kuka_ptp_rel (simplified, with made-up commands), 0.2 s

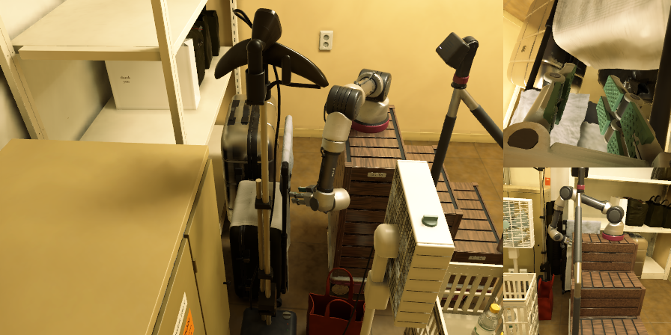R joints -68 67 95 122 -68 -18, 561 245 687, 59 -63 -50, 72 69 -1, 39. Camera 554 1667 1955, 11 -78 -62, -99 -11 -4

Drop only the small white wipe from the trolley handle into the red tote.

PTP_REL {A1 1.61, A2 -0.23, A3 1.16, A4 -1.77, A5 0.88, A6 0.61}
